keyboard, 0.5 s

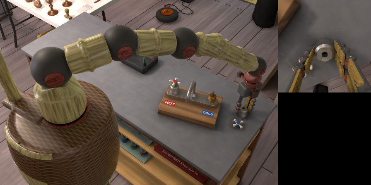R 459 1145 970, 1 100 0, 92 -1 39, 48. Base. Camera 1178, -3 72 69, 100 4 0

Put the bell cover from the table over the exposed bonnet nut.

> a10 r50 w2 q19 x5
